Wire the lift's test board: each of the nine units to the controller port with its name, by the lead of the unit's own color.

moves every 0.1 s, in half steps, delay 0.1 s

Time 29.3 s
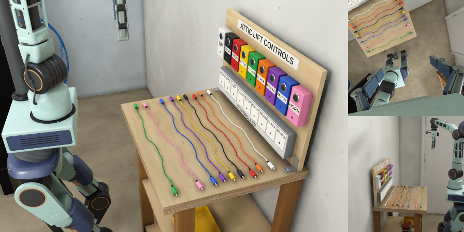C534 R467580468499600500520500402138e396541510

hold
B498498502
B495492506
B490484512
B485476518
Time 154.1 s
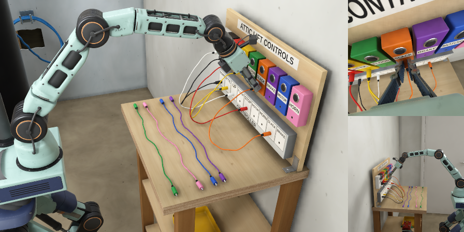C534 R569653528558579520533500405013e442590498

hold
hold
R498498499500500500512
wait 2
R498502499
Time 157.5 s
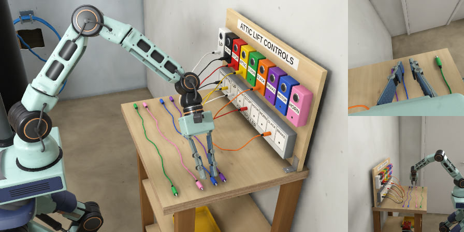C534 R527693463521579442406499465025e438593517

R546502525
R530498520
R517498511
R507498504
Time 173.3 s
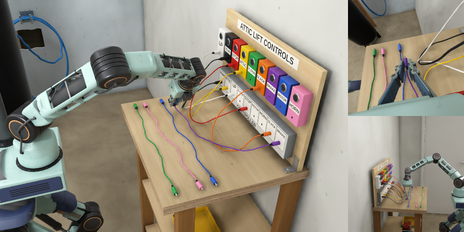C534 R498691564476579557592499539013e456604467

R480452435499536502500
R496448436501536503500
R505446437501536503500
R514446438499536502500
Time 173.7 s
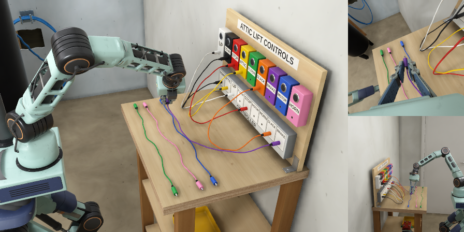C534 R493680550492579561599499513013e436589458

R519446441500536500500
R524446441500536500500e427466505
R531450441500536500500
R537454443500536500500
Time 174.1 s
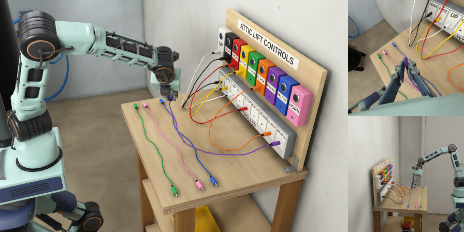C534 R497668537509579561599500485013e418579458

R542462446500536500500
R548466445500538500500
R555472448500538500500
R559476450500538500500
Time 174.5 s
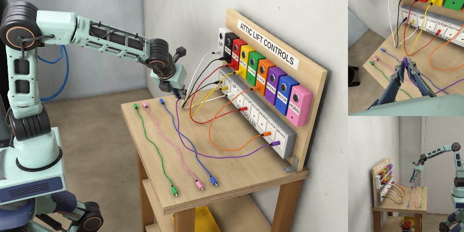C534 R506659524526579556591500459013e408575463

R564482453500536500500
R565488454500536500500
R570492458500538500500
R573494461499538497500
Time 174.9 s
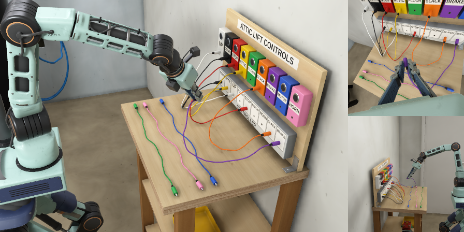C534 R520655514539579547576501435013e409575465

R576498471498538499500
R576500478498538499500
R582502487498538499500
R585502493501538498500
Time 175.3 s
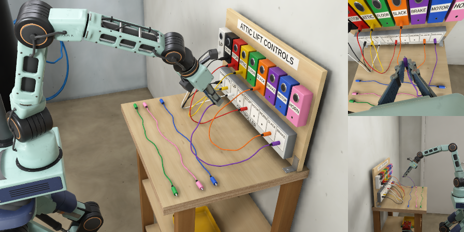C534 R536655507551579534555501416013e417576468

R589506503501532498500
R591506511499522497500
R580508516498512499500
R566508516
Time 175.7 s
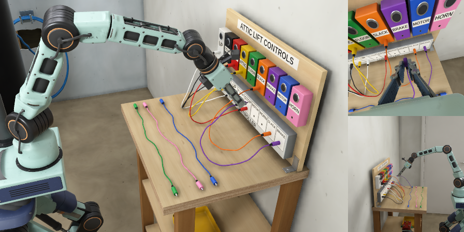C534 R555656507557579522535500406013e431582473

R548506514
R531506511
R517504506
hold
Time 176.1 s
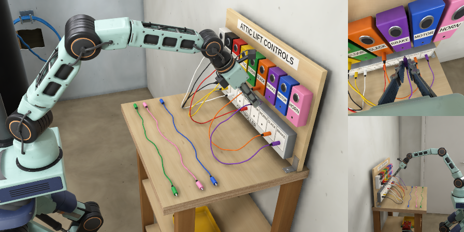C534 R566657510557579520533500406013e441588476

hold
R500500500
hold
hold
R503486502501502498500
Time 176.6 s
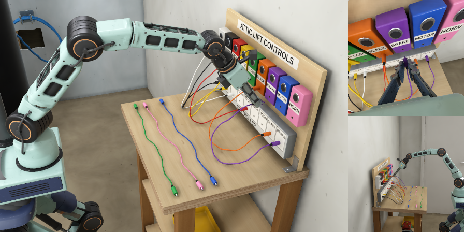C534 R567657510558579520533500406013e442589476

R508474503
R511476502500502500500
R513486501500504500500
R514492504
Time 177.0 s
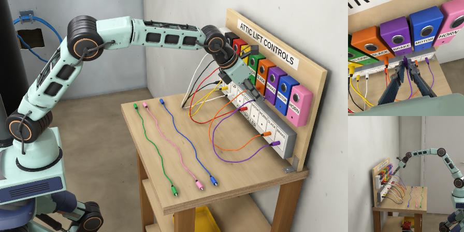C534 R569654511558579520532500405013e442589477

R511496505
R511498502
R512500503
R516500505501496498500
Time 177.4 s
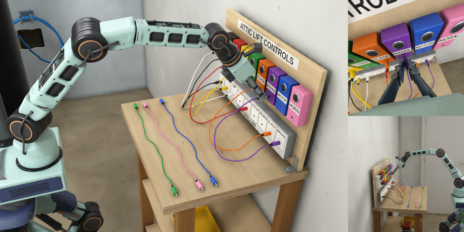C534 R571653511559579519530500405013e445591478

R519502508500494496500
R527502510502496494500
R532502513
R527500510502500494500
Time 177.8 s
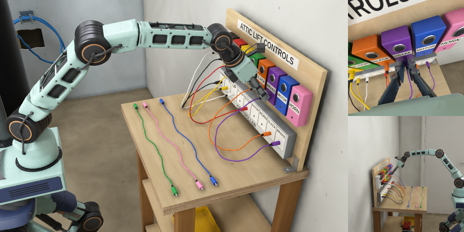C534 R573653512558579520533500406013e447593478

hold
hold
hold
R509498504502500497500
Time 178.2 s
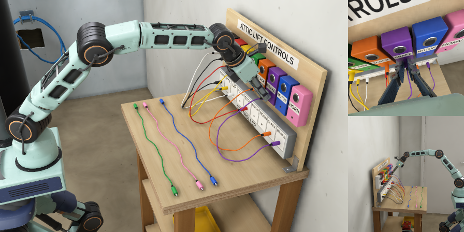C534 R574653512558579520533500406013e448594478

R497498501500500500500
R496498500
hold
hold
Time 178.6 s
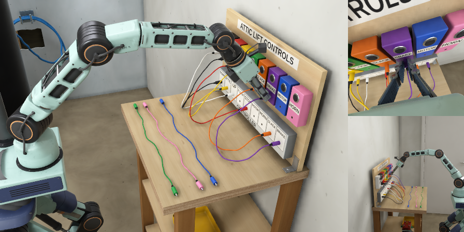C534 R574653512558579520533500406013e447593478

hold
hold
hold
R496498500500500500512
hold
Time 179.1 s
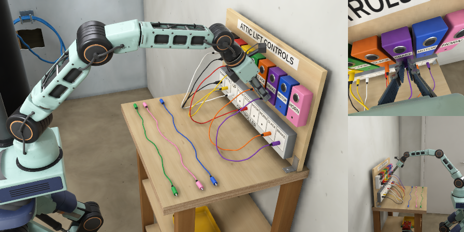C534 R574653512559579520533500406013e447593478

hold
hold
hold
R476496494
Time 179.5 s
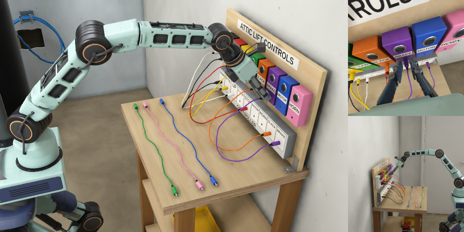C534 R574653512559578520533500406025e447593478

R442492486
R416488486500492500500
R403492495499480502500
R407500504499470502500e433466459
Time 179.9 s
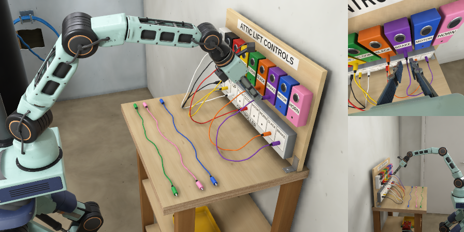C534 R563651510558578522535500406025e437585475

R412504514499464502500
R418508523501460503500
R423512534501458503500
R429514540501458503500
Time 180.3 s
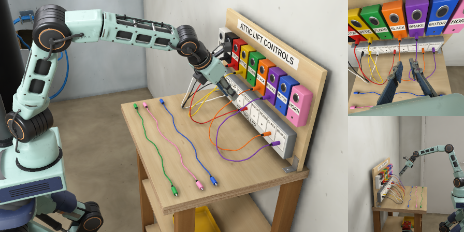C534 R544652513551578535556499417025e424579468

R432516546502460501500
R437520550500460500500
R442522553499460502500
R443522558501460503500
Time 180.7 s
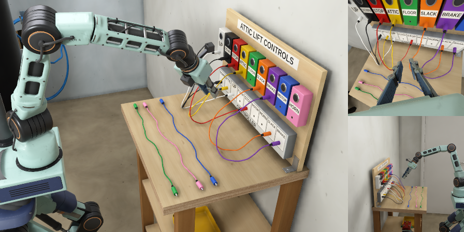C534 R529655522539578548578499438025e420578463

R446522561502462501500
R448524562500462500500
R451526564500460500500
R453528565501460503500
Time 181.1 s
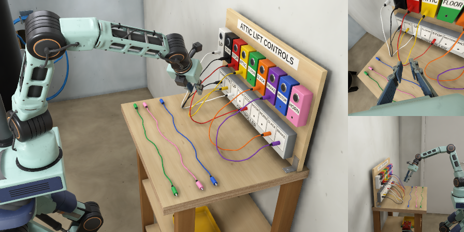C534 R517660535523579557593499463025e423581460

R453528565501462503500
R456530564500462500500
R455532566500460500500
R459534564500462500500
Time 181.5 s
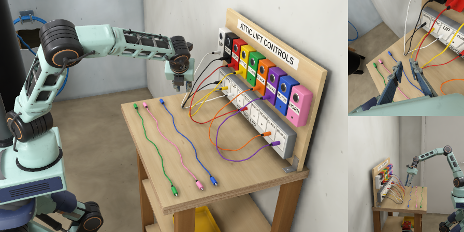C534 R506666549505579561600500491025e433586459

R459536564500462500500
R459538564500462500500
R461542563500464500500
R464548563500470500500
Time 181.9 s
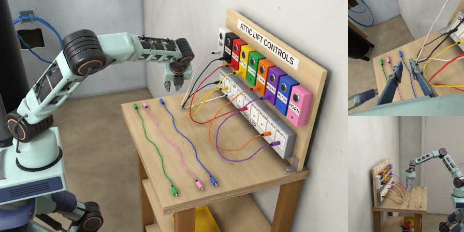C534 R497674564487579560598500521025e445594463

R464556563500478500500
R470556554
R478550541501498498500
R488538526501500498500
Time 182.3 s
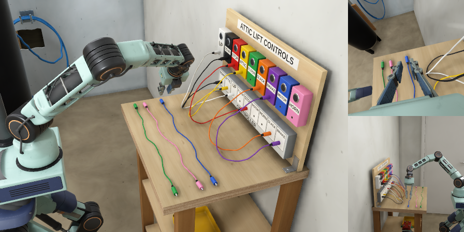C534 R490686577477579557593501537025e455601471

R495526516
R496514509
R498506503
hold
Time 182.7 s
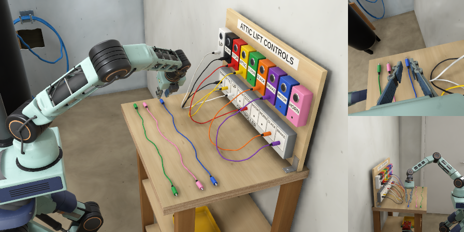C534 R488692581477579557593500537025e457604474

hold
hold
R500516504
R498532511
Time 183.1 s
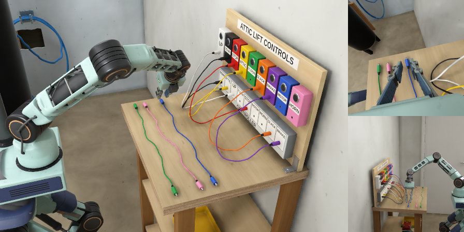C534 R488692581477579557593500537025e457604474

R499536509
R500528504
R500522500
R500516500
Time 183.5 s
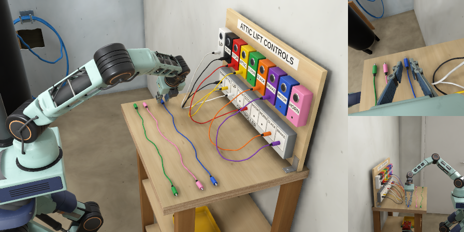C534 R487699582477579557593500537025e460607475

hold
hold
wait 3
R500504500499500502475
hold
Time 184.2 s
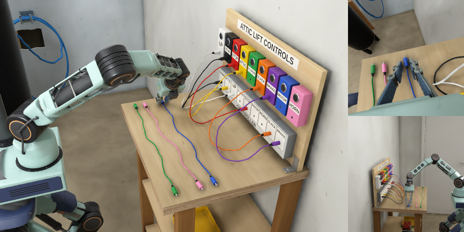C534 R487700582477579557593500537025e460608475

hold
R497502498500500500500
R498502499
hold
